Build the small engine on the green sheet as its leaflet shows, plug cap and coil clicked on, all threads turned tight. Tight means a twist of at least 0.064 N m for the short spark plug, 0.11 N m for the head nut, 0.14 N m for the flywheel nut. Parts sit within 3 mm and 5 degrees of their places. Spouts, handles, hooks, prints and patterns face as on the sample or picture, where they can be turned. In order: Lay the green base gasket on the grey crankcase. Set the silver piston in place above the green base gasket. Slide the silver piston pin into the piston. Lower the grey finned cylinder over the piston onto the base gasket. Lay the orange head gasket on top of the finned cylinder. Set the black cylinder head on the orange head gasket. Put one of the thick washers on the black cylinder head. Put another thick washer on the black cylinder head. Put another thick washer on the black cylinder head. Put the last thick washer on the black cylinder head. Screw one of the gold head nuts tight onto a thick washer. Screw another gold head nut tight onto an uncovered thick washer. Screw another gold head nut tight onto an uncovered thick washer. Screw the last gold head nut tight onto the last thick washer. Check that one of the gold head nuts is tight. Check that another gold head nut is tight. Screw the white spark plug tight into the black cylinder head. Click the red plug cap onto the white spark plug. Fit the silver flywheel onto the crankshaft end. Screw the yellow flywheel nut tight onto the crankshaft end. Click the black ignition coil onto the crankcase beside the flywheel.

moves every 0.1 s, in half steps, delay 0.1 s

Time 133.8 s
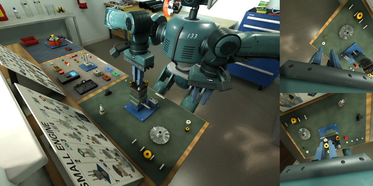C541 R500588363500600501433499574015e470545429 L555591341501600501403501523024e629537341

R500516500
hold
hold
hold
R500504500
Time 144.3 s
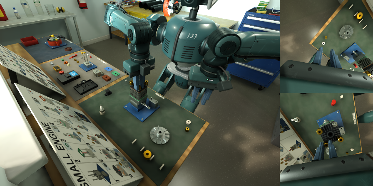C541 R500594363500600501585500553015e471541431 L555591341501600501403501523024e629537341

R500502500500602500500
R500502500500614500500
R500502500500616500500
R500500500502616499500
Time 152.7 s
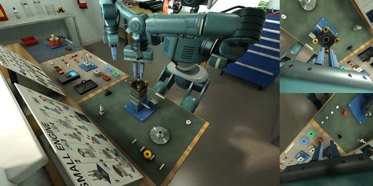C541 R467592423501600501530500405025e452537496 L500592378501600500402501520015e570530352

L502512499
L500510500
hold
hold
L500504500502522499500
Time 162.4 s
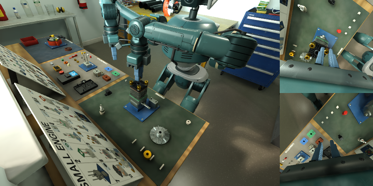C541 R467592423501600501530500405025e452537496 L500594378501600500563500577015e567545345

L500500500500618500500
L500500500500618500500
L500500500500616500500
L500500500500618500500
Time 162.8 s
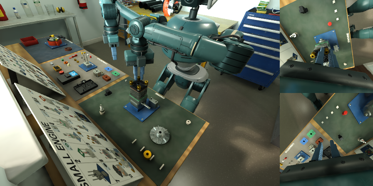C541 R467592423501600501530500405025e452537496 L500594378500600500600500506015e566549344

L500500500500618500500
L500500500500618500500e497510499
L501500502500614500500
L500500500500594500500
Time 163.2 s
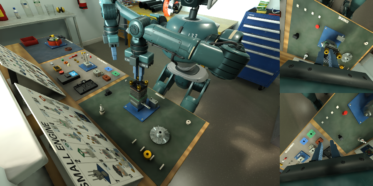C541 R467592423501600501530500405025e452537496 L500594378500600500579500439015e566551344

L502500499500570500500
L500500500500540500500
hold
hold
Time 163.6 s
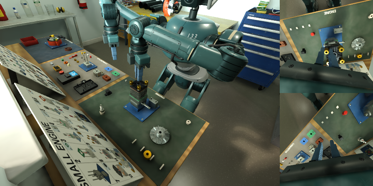C541 R467592423501600501530500405025e452537496 L500594378500600500538500407015e565553344

hold
L502500499500500500510
hold
hold
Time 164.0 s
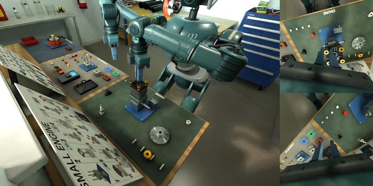C541 R467592423501600501530500405025e452537496 L501594378500600500538500407024e565553343

hold
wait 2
L500482500
R499500498 L502466499e504468507
R497504486500498500500 L510452493500496500500e516452505
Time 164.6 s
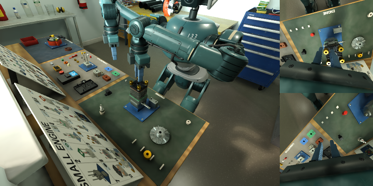C541 R467592423501600501530500405025e452537496 L501592378500600500538500407024e565551344

R495510469500492500500 L526452480500488500500e529458496
R491518442500470500500 L554462461500470500500e555478476
R486526420500448500500 L579478444500454500500e582490463
R483532405500432500500 L595492432500442500500e604498457
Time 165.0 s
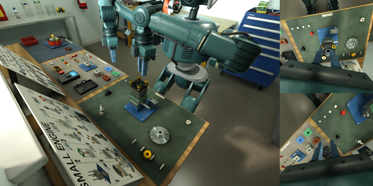C541 R465595414501600501543500410025e451536485 L508583373500600500551500414024e577545340

R484534403500422500500 L603506428502436499500e613506461
R483534401500416500500 L603514428501432497500
R484536403500416500500 L603518428499432498500
R483536403497416499500 L601522429499434498500
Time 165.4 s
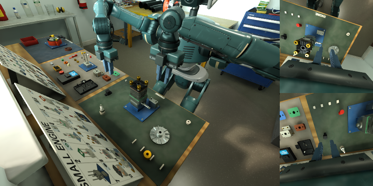C541 R462601397501600502580500440025e451539470 L527584360500600500580500440024e595546334

R483536403497418499500 L600524432500438500500
R483540403498416501500 L590524439500446500500e605524503
R484542407498420501500 L575522449500460500500
R486544420498436501500 L553516462499478498500
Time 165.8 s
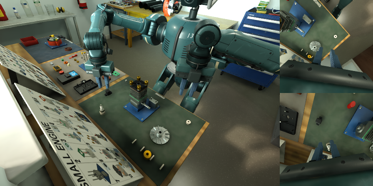C541 R458610375501600502600499502025e455549446 L549590345500600500599500485024e623553333

R488544437500456500500 L531510477501492497500
R491538460500476500500 L514504488
R495528480498492501500
R497514495 L500500500
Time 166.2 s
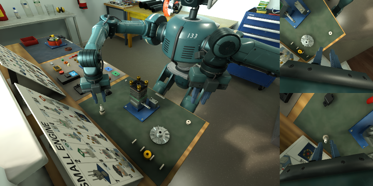C541 R456617364501600502596499529025e460555437 L555591340501600501600499491024e627555334

hold
R500500500
hold
R500498500
R507484501500498500500
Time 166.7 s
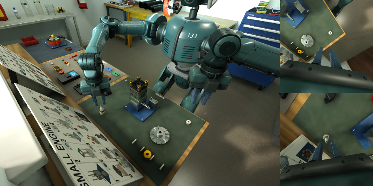C541 R455619363500600501596500529025e460556436 L555591340501600501600499491024e627555334

R516466501500494500500
R538442499500480500500
R558424500500464500500e514454502
R576410500500452500500
